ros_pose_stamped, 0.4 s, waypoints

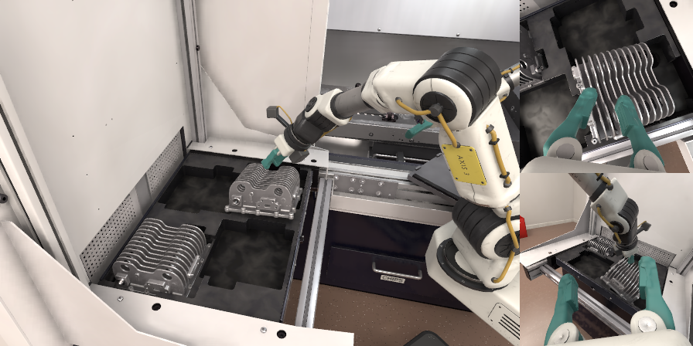R 347 101 1157, 22 97 -9, 89 -16 42, 72. L 509 338 1029, 48 34 -81, 21 -94 -27, 23. Camera -132 776 1564, 68 -43 -59, -53 -85 0
right_pose: {position: {x: 0.3469, y: 0.1011, z: 1.1568}, orientation: {x: -0.463, y: -0.576, z: -0.605, w: 0.297}}
right_gripper: {position: 0.0720}
left_pose: {position: {x: 0.5092, y: 0.3376, z: 1.0288}, orientation: {x: -0.949, y: -0.066, z: -0.266, w: 0.158}}
left_gripper: {position: 0.0226}

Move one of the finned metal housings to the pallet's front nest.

right_pose: {position: {x: 0.3470, y: 0.1012, z: 1.1567}, orientation: {x: -0.463, y: -0.576, z: -0.605, w: 0.296}}
left_pose: {position: {x: 0.4832, y: 0.3538, z: 1.0409}, orientation: {x: -0.908, y: 0.159, z: -0.317, w: 0.221}}
